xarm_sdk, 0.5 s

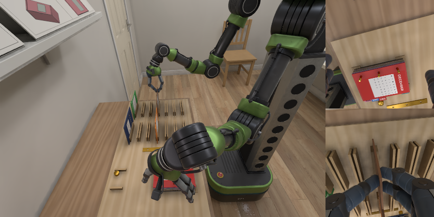R 574 -67 923, -11 33 -94, -99 -2 11, 0, tips 0 -7 144, 12 7 146, -12 7 146. L 527 558 963, 0 -2 -100, 94 -35 0, 126, tips 0 75 145, 12 -74 147, -12 -74 147. Base. Camera 505 800 1452, 4 -79 -62, -100 0 -7
right.set_servo_cartesian([574.3, -67.0, 922.9, 173.4, 19.1, -90.8])
right.set_gripper_position(0)
right.move_thumb(0.0, -7.2, 144.4)
right.move_index(11.5, 6.8, 146.1)
right.move_middle(-11.5, 7.0, 146.2)
left.set_servo_cartesian([526.5, 557.9, 963.2, 179.8, 1.1, 69.6])
left.set_gripper_position(850)
left.move_thumb(0.0, 75.2, 145.4)
left.move_index(11.5, -74.1, 146.5)
left.move_middle(-11.5, -74.1, 146.5)
base.move(0.0, 0.0, 0.0)

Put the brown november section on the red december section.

right.set_servo_cartesian([565.9, -44.3, 1038.0, 165.9, 25.4, -101.0])
right.move_thumb(0.0, 11.0, 134.3)
right.move_index(11.5, -8.7, 138.6)
right.move_middle(-11.5, -8.2, 138.7)
left.set_servo_cartesian([526.5, 557.9, 963.3, 179.8, 1.1, 69.6])
base.move(0.0, -0.1, 0.0)
